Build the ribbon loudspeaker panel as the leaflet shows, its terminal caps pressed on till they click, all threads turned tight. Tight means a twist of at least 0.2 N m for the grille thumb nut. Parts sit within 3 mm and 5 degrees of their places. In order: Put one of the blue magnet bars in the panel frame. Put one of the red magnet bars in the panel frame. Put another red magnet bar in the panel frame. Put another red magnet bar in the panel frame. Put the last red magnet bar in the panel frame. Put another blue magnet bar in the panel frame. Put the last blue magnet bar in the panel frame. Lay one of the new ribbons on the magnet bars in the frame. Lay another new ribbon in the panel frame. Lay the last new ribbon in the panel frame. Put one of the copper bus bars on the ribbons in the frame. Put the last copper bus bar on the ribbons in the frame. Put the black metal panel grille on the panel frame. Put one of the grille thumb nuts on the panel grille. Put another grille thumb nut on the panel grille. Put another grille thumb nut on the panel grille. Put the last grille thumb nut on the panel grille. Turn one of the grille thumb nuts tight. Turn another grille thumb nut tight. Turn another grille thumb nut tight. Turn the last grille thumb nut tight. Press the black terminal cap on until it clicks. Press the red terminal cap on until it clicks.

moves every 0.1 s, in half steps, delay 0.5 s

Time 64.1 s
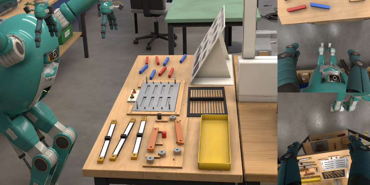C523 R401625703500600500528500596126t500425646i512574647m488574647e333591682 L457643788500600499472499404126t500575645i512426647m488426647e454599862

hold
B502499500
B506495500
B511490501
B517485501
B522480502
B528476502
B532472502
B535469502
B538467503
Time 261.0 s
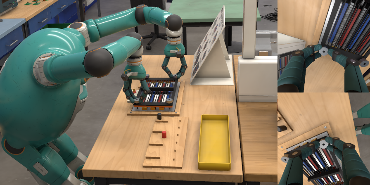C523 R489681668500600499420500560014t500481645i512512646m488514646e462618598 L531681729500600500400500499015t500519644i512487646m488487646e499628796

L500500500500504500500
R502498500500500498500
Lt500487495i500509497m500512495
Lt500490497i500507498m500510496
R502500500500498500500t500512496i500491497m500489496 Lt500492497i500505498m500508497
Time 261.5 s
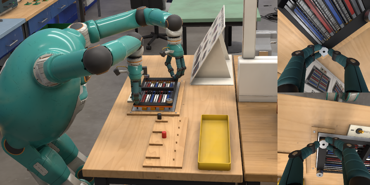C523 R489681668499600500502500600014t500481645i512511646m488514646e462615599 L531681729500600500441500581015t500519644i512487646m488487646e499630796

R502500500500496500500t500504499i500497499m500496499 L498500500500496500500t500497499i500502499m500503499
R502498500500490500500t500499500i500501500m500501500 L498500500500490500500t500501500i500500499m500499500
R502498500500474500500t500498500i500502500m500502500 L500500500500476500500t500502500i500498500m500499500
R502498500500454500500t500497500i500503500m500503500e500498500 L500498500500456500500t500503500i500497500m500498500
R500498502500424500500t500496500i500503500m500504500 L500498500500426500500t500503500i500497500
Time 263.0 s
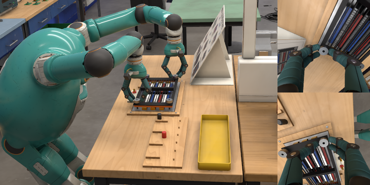C523 R490680668500600500404500528027t500477645i512520646m488521647e463618598 L531680729500600500406500466021t500521645i512482646m488483646e499627796

R500500500500384498500 L500500500500384500500i500499500e498488498
R500500500500384500500 L500500500500384500500
R500500500500384500500e502506500 L500500500502384498500t500501500
R500500500502384500500 L500500500500384498500e496484499
R500498500502384500500 L500500500500384500500t500500501
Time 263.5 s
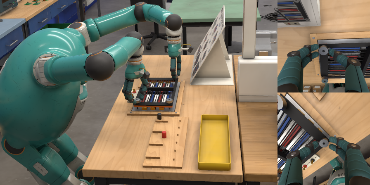C523 R490681668500600500430500429028t500477645i512522646m488522647e463620598 L531680729500600500486500401026t500522645i512479646m488479646e498624796

R500500500500382500500 L500498500500384500500
R500502500500384500500e502506498 L500500500500386500500
R500500500500384500500 L500500500500384500500
R500500500500382500500 L500500500500384498500
R500502500500382500500 L500502500502384500500e493480497
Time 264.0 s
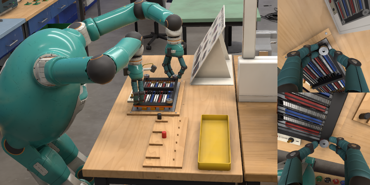C523 R490680669500600500530500405028t500476645i512522646m488522647e464623598 L531680729500600500581500441028t500523645i512478646m488478646e497621796

R500500500500384500500 L500498500500384500500
R500500500500384500500e502506500 L500498500500384500500
R500500500500384500500 L500500500500384500500
R500500500500384500500 L500500500500384500500
R500500500500392502500e502508500 L500500500502392498500
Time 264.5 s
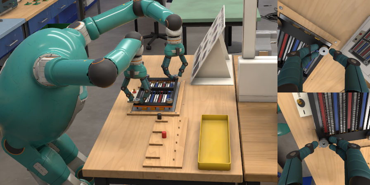C523 R490681668500600500598500483028t500476645i512522646m488522647e465626598 L531680729500600500590500543028t500523646i512478646m488478646e496618795

R500500500500434500500 L500500500502434500500
R500498500500476500500 L500500500500476500500
hold
hold
R502504500500502500500t500503500i500497500m500496500 L500502500500504500500t500495500i500503500m500504500
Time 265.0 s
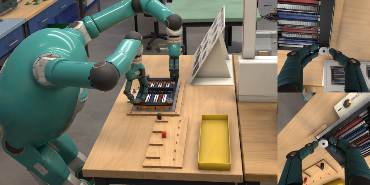C523 R489681669500600500562500579028t500476645i512522646m488522647e466629598 L531680729500600500505500600028t500523646i512478646m488478646e495613794

R502506498500506500500t500504500i500496500m500495500 L502504500500506500500i500504500
R500504500500508500500i500496500m500495500 L502504500500506500500t500494499m500505500
R500500500500508500500t500499500i500496500m500495500 L500502500500508500500t500500499i500504500m500505500
R500500500500510500500i500496500m500495500 L500500498500510500500i500504500m500505500
R500500500500520500500i500496500m500495500 L500500498500520500500i500504500m500505500
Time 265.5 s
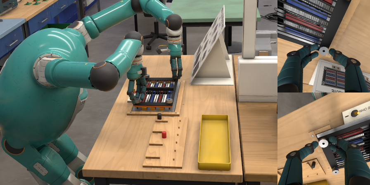C523 R490681669500600500545500589028t500477645i512522646m488522647e466630598 L531680729500600500485500599028t500523646i512478646m488478646e495612794

R500500500500556500500i500496500m500500499 L500500500500556500500i500504500m500505500
R500500500500596500500i500496500m500500499 L500500500500596502500t500501500i500499500m500502500
R500500500500614500500t500503499i500498499m500496498e496490499 L500502500500614502500t500494498i500504498m500504498
R500500498500618500500t500510497i500494497m500490497 L500502500500618500500t500487495i500509496m500508496e503514505
R500500498498618500500t500516494i500490495m500485495 L498500502500618500500t500482493i500514495m500512495
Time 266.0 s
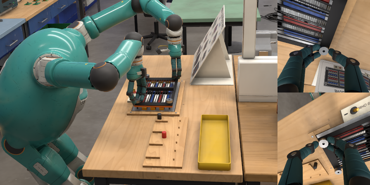C523 R490681668500600500553500585021t500478645i512516646m488515647e466630598 L531681728500600500493500600020t500521645i512483646m488485647e495613794

R500500498498620500500t500516494i500488495m500485495 L498500502500618502500m500512495
R500500498500618500500e494484499 L500500502500618502500e504510499
R498500500500618500500 L500500502500618500500
R498498500500618500500t500516494 L500500502500618500500
R498500500500618500500 L500500502500618500500
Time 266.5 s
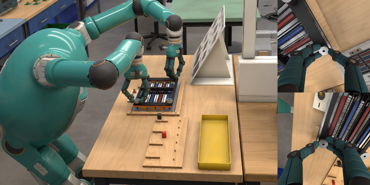C523 R490681668500600500600500510016t500480644i512513646m488513646e465628597 L531681728500600500576500565016t500519644i512485646m488488646e496616795

R498500500500620500500e496488501 L502500502500618500500
R498500502500620500500 L502500502500618500500
R500500502500618500500 L502500502500618500500
R500500502500618500500e496486503 L504500501500618500500e502508502
R500500502500618500500 L504500501500618500500
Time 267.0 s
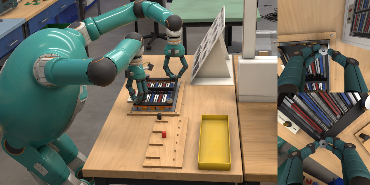C523 R490681668500600500553500415015t500480644i512512645m488512646e464625597 L531681728500600500593500462015t500518644i512485646m488488646e497620795

R500500502500618500500 L504498501498618500500
R500500502500620500500 L506500501498618500500
R500500502500620500500e496484503 L506500499500618500500
R502500502500618500500 L504500497500618500500
R502500502500618500500t500515494m500485493 L504500497498618500500e504506497
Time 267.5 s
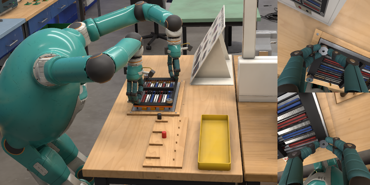C523 R490681668500600500449500414015t500481644i512512646m488513647e464622598 L531681728500600500509500400015t500518644i512485646m488488646e498623796

R502500502500618500500 L504500497498618500500
R502500502500618500500 L504500497498618500500
R502500502500618500500e499490504 L503500495500618502500
R502500502500618500500 L503500495500618502500
R502500500500618500500 L501500496498618500500e502502498
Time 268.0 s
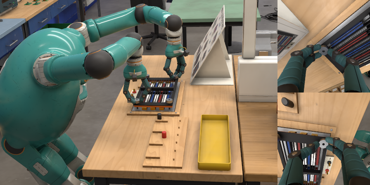C523 R489681668500600500400500508015t500481644i512512646m488513647e463619598 L531681729500600500415500447014t500518644i512485646m488488646e499627796

R502500500500612500500 L501500496498610500500
R502500500500572500500 L501500496500570500500
L499500496500526500500
Rt500512496i500491497m500487495
Rt500514494i500490496m500486494
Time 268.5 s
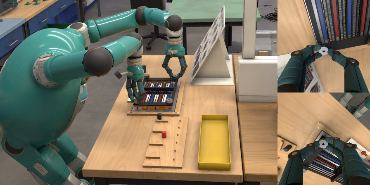C523 R489681668500600500461500592015t500481644i512512646m488512646e462617599 L531681729500600500414500551015t500518644i512485646m488488646e499629796

Rt500511496i500492497m500489496 Lt500488495i500510496m500509496
R502500498500496500500t500504499i500497499m500496499 L499500496500496500500t500496499i500503499m500503499
R502500500500490500500t500499500i500501500m500501500 L499500496500490500500t500501500i500499500m500499500
R502500500500476500500t500498500i500502500m500502500e500496502 L499498496500474500500t500502500i500498500m500498500
R502498498500456500500t500497500i500503500m500503500 L499498496500456500500t500503500i500497500m500497500
R500498498500426500500t500497500i500503500m500503500 L500498498500426500500t500503500i500496500m500497500
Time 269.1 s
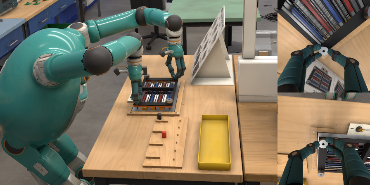C523 R489681669500600500503500600015t500480645i512512646m488512646e462616599 L531681729500600500443500582015t500518644i512485646m488488646e499630796

R500498500500398500500t500499500m500503500 L500498500500398500500m500497500
R500498500500386500500t500502499i500501499m500502499e505508503 L500498500500386498500
R500498500500384500500 L500498500500384498500t500499500i500498500m500495500
R500500500500384500500t500502500 L500498500500386498500i500498500m500495500e498486502
R500500500500384500500i500503500m500503500 L500498500500384498500
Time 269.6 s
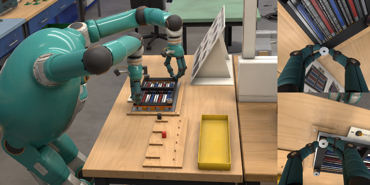C523 R490681668500600500485500599020t500478645i512516646m488515647e462616599 L531681729500600500429500570020t500522645i512483646m488486646e499629796

R500500500500384500500t500499501m500504501e502506498 L500500500500384500500
R500502500502384500500i500503501 L500502500500384500500t500501500i500499500
R500500500502384500500 L500500502500384498500m500499500e498486498
R500500500500384500500t500499500 L500500500500384498500
R498500500500384498500i500501500m500501500e502506500 L500500500500384500500
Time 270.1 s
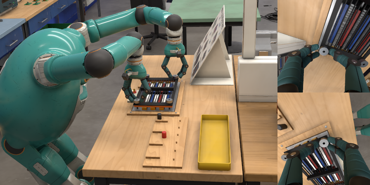C523 R490681668500600500408500539022t500479644i512517645m488518646e463618598 L531680728500600500403500477026t500523645i512480646m488480646e499627796

R500500500500384500500i500501500 L500500500500384500500
R500498500500384500500 L500498500500386498500
R500500500502384500500e502510498 L500500500500384498500e496486499
R500500500502384500500 L500500500500384500500
R500500500500384500500 L500500500500384500500
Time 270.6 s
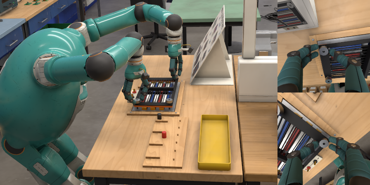C523 R490681668500600500423500437026t500478645i512521646m488521647e464621598 L531680728500600500475500403028t500523645i512478646m488478646e498624796

R500502500500384500500e502508500 L500500500500384500500e497484496
R500500500500384500500 L500500500502384500500
R500498500500384500500 L500500500500384500500
R500500500500384500500e502508498 L500500500500384498500
R500500500500384500500 L500500502502386498500
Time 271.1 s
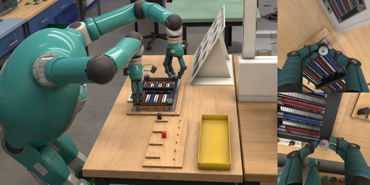C523 R490681668500600500520500402028t500477645i512522646m488522647e464624598 L531680728500600500574500433029t500523645i512478646m488478646e497621796

R500500500500384500500 L500500500500386500500
R500502500500384500500 L500500500500384500500e495482495
R500500500500382500500e502508500 L500500500500382500500
R500500500500384500500 L500498498500384498500
R500500500500392500500 L500500500500394498500
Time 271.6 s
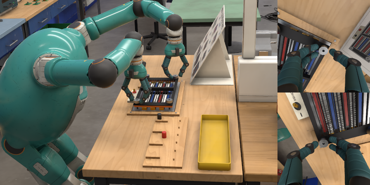C523 R490681668500600500596500472028t500477645i512522646m488522647e465626598 L531680729500600500594500534029t500523645i512478646m488478646e496618795

R500500500500432502500 L500500500500432500500
R502500500500476502500
R502500500500496500500 L500500500500496500500
R500500500
hold
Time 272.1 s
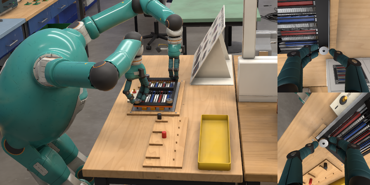C523 R490681668500600500570500572028t500477645i512522646m488522647e466630598 L531680728500600500515500599029t500523645i512478646m488478646e495613794

Rt500503500i500496500m500496500 Lt500497500i500503500m500504500
R500502500500504500500t500504500i500495500m500495500 L500502500500504500500t500496500i500504500
R500504500500506500500m500495500 L498504500500506500500m500504500
R500504500500506500500t500499500i500495500m500495500 L498504500500506500500t500501500i500504500m500504500
R500502502500508500500i500495500m500495500 L500502500500508500500i500504500m500504500
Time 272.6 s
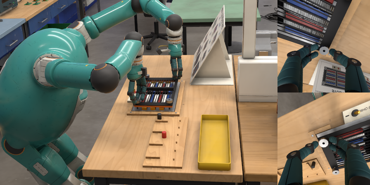C523 R490681668500600500545500589028t500477645i512522646m488522647e466631598 L531680728500600500485500599029t500523645i512478646m488478646e495612794

R500500502500510500500i500495500m500495500e498492498 L500500500500510500500i500504500m500504500
R500500500500520500500i500495500m500499500 L500500500500520500500i500504500m500504500
R498500498500556500500i500499500m500499499 L500500500500556502500i500499500m500505500
R500502498500596500500t500507498i500495498m500494498 L500502500500596502500t500501500i500501500m500501500
R500500498500614500500t500513496i500491496m500489496e496488499 L500500500500614500500t500494498i500505498m500504498e504512501
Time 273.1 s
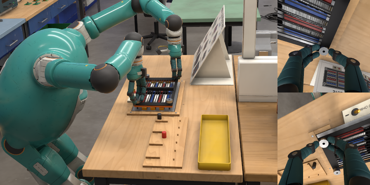C523 R490681668500600500548500588020t500479645i512517646m488517647e466631598 L531681729500600500488500599022t500521645i512482646m488482646e495613794

R500500498500618500500t500517493i500487494m500485494 L498500500500618500500t500487496i500511496m500508496
R500500498498620500500 L498500502500618502500t500483494i500514495m500512495
R500500500498620500500t500516494i500487495m500485494e498486502 L498500502500618502500i500514495
R500500500500618500500 L498500502500618500500t500485494m500513495e501510506
R498498500500618500500 L498500502500618500500
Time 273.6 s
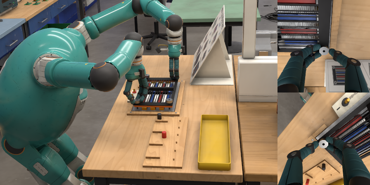C523 R490681669500600500580500560018t500479645i512513647m488515647e466630598 L531681728500600500530500595020t500523645i512484647m488487647e496615794

R498500500500618500500 L500500502500618500500m500512495
R498500500500618500500 L500500502500618500500
R498500500500618500500e496486503 L502500502500618500500
R498500500500618500500 L502500502500618500500
R498500502500618500500 L502500502500618500500e502510502
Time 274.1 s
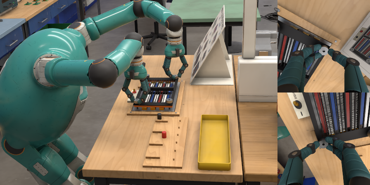C523 R490682668500600500590500456014t500481645i512512646m488513646e465626598 L531681728500600500599500517015t500519644i512486646m488488646e497618795

R498500502500618502500 L502500500500618500500
R498500502500618502500 L504500499500618500500
R500500502500618500500e496488501 L504500499498618502500e504508501
R500500502500618500500 L504500499498618502500
R500500502500620500500 L504500497498618500500
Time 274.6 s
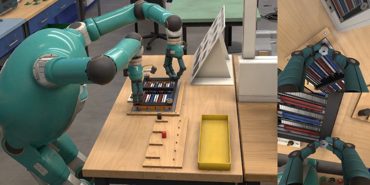C523 R490682668501600500501500400014t500481645i512512646m488513646e464624598 L531681728500600500559500419015t500519644i512486646m488488646e498623796

R501500504500618500500e498488502 L502500498498618500500
R501500504500618500500 L502500498500618500500
R500500502500618500500 L501500496500618500500
R502500502500618500500e498490502 L501500496498618500500e504504499
R502500502500620500500 L501500496498620502500
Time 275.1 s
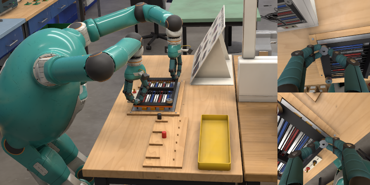C523 R489682668500600500411500454014t500481645i512512646m488513646e463621598 L531681729499600500455500411015t500519644i512486646m488488646e498625796

R502500502500618500500 L499500496500618502500
R502500502500618500500e496486503 L499500496500618502500
R502500502500610500500 L499500496498612502500
R502500502500570500500 L497500496498572500500
R502500500500526500500
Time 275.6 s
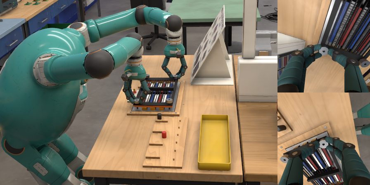C523 R489682668500600500419500559014t500481645i512512646m488513646e463618598 L531681729500600500400500499015t500519644i512486646m488488646e499628797

hold
hold
R502500500500496500500t500512495i500490496m500489496 L497500496500496502500t500489496i500510496m500509496
R502500500500490500500t500504499i500497499m500496499 L497500496500490502500t500496499i500504499m500503499
R502498500500474498500t500499500i500501500m500501500 L497498496500476500500t500501500i500499500m500499500
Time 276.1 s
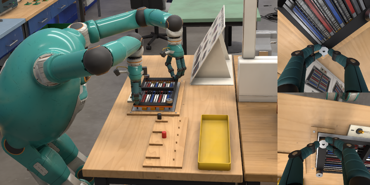C523 R489682668500600500501500600014t500481645i512512646m488513646e462616599 L531681729500600500442500581015t500519644i512486646m488488646e499630796

R502498500500454498500t500498500i500502500m500502500 L498498498500456500500t500502500i500498500m500498500
R502498500500424500500t500497500i500503500m500503500 L498498498500424500500t500503500i500496500m500497500e498488500
R500498500500398500500t500496500i500503500m500504500e502504500 L500498498500398498500t500503500
R498498500500386500500t500495500i500507499m500508499 L500496500500386498500i500497500
R500498500500384500500t500498500i500508499m500506500 L500498500500384500500t500500499m500499500
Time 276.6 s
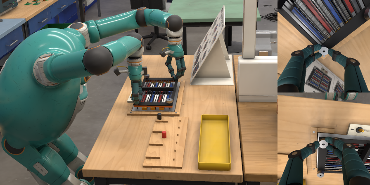C523 R489682669499600500501500600015t500480645i512512646m488513647e462616599 L531681729500600500441500581016t500520645i512486646m488488646e499630796

R500500500500384500500t500502500i500505500e502508498 L500500502500384500500t500497500m500500499
R500500500500384500500 L500500500500384498500t500497500
R500500500500384500500t500502500 L500500500500386498500t500498500i500497500m500497500e496488501
R500500500502382500500i500499500 L500498500500384500500m500496500
R500500500502384500500e499506496 L500500500500384500500m500496500
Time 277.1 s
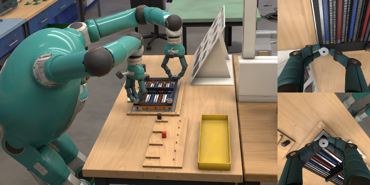C523 R490681668500600500432500574026t500475645i512518647m488518647e463617599 L531680728500600500402500519024t500524645i512482646m488483646e499628796

R500500498500384500500 L500500500500384500500t500501500
R500500500500384500500 L500500500500384498500
R500502500500384500500 L500500500500384500500t500501501e497484496
R500500500500384500500e502506498 L500500500500384500500t500501501
R500500500502384500500 L500500500502384500500t500501501m500499501
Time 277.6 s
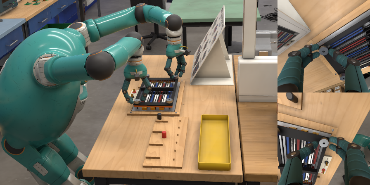C523 R490681669500600500403500475029t500477645i512523647m488522647e463621598 L531681729500600500437500423024t500521644i512479646m488481646e498626796

R500500500502384500500 L500500500502384500500
R500500500500384500500 L500500500500384498500t500501500
R500500500500384500500e502504502 L500500500500384498500
R500500500500384500500 L500500500500384500500
R500500500500382500500 L500500500500384500500e496480493
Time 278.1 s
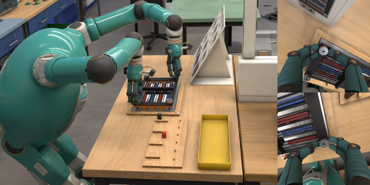C523 R489681668500600500477500403028t500477645i512522647m488522647e464623598 L531681729500600500538500408027t500522645i512478646m488478646e498622796

R500500500502382500500 L500498498500384498500
R500500500502384500500 L500500500500384500500
R500500500500384500500e502508498 L500502502500384500500
R500500500500384500500 L500500500500384500500
R500500500500384500500 L500498500500384500500
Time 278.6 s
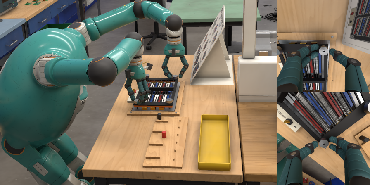C523 R489681668500600500575500434028t500477645i512522647m488522647e465626598 L531681729500600500600500491029t500523645i512478646m488477647e497620796

R500500500500384500500 L500500500502384500500
R502500500500392500500e502506502 L500500500502392500500
R502500500500432500500 L500500500500432500500
R500500500500474500500 L500500500500476500500
L500502500500496500500
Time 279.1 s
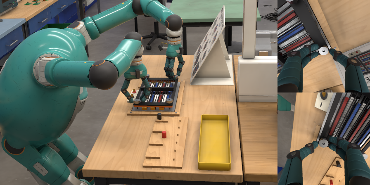C523 R489681668500600500593500536028t500477645i512522647m488522647e465628597 L531681729500600500555500583029t500523645i512478646m488477647e496615795

L500500500
R500500500500502500500t500503500i500496500m500495500 Lt500496500i500504500m500505500
R500502500500504500500t500504500i500495500 L498502500500504500500t500495500i500505500m500506500
R500504500500506500500t500504500i500495500m500494500 L498504500500506500500t500495500m500506500
R500504500500508500500t500499500i500495500m500494500 L500504500500506500500t500501500i500505500m500506500
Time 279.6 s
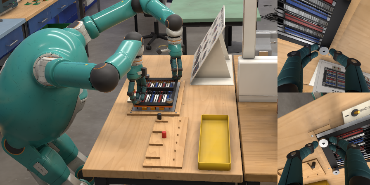C523 R490681668500600500545500589028t500477645i512522647m488522647e466630598 L531681728500600500485500599029t500523645i512478646m488477647e495613794

R500502500500508500500i500495500m500495500 L500502498500508500500t500501500i500505500m500506500
R500500500500510500500i500495500m500499500 L500500498500510500500i500505500m500506500
R500500500500520500500i500495500 L500500500500520500500i500505500m500500499
R500500500500554500500t500506498i500495498m500493497 L500500502500554500500t500494498i500504499m500506498
R500500498500592500500t500519493i500487494m500484494 L500500502500590500500t500480492i500513494m500515493
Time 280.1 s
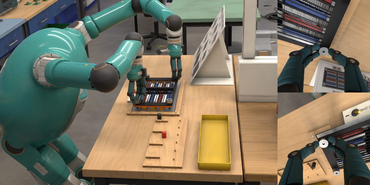C523 R490681668500600500547500588021t500479645i512518647m488517647e466631598 L531681729500600500487500599021t500520646i512482647m488482647e495613794

R500500498500610500500t500528486i500480489m500476489e496486499 L500500502500608500500t500471485i500522489m500524489e502508502
R500500498500612500500t500531483i500476487m500474487 L500500500500612502500t500469483i500524487m500526487
R498498498500614500500i500476488m500474487 L500500500500612502500t500473486i500521489m500523489
R498498500498614500500e498486502 L500500500500612500500t500471484i500523488m500525487
R498498500498614500500 L500498500500614500500t500470483i500524487m500526486
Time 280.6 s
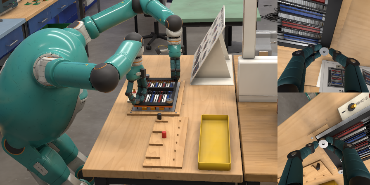C523 R490682669500600500566500575018t500479645i512513647m488515647e466631598 L531681728500600500510500600018t500521646i512486647m488486647e495614794

R498498500500614500500 L500498500500614500500
R498498500500614500500 L500498500500612500500
R498498500500612500500e496486499 L500498500500612500500m500526487e502506500
R498498500500614500500 L500500500500612500500
R498498500500614500500 L502498500500612500500t500473486i500522489m500524488
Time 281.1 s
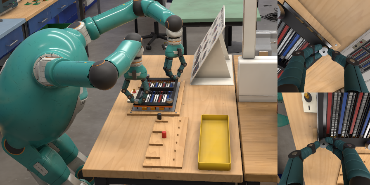C523 R490682668500600500598500481013t500482644i512512646m488513646e465628597 L531681729500600500590500543013t500518644i512488646m488488646e496618795

R498498502500614500500e498490500 L502498500500612502500t500470484i500525487m500526487
R498498502500614500500 L502498498500612502500
R498498502500614500500 L500498498498614500500
R498498502502614500500e494484501 L500498498498614500500
R498498502502614500500 L500498498498614500500
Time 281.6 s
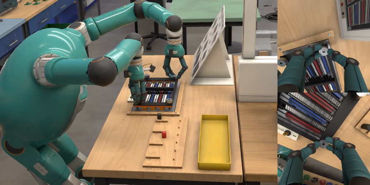C523 R490682668500600500532500405013t500482644i512512646m488513646e465625598 L531681729500600500582500443013t500518644i512488646m488488646e497621796

R498498502500612500500 L500498498498612500500e500506502
R499498504500614500500 L500498498498612500500
R499498504500606500500 L500498498500604500500
R501498504502566500500 L500498498500566500500
R501498504502524500500 L500498498500524500500
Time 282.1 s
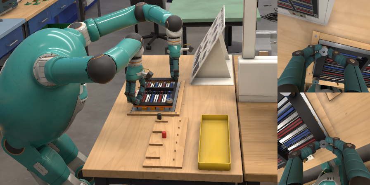C523 R490682668500600499433500426013t500482644i512512646m488513646e464622598 L531681729500600500492500400013t500518644i512488646m488488646e498625796

hold
L500498498498500500500
hold
R501498504500504498500 L500498498498504500500
R501498504500530498500e498488502 L500498498500530500500
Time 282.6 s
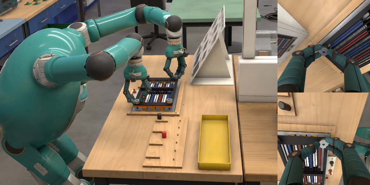C523 R489682668500600500400500508013t500482644i512512646m488512646e463621598 L531681729500600500417500445013t500518644i512488646m488488646e499627796

R501498504500558500500 L500498498500558500500
R501498504500570500500 L500498498498572502500
R501498504500568500500 L500498498498570502500e502502498
R500498502500544500500 L500498498500546500500
hold
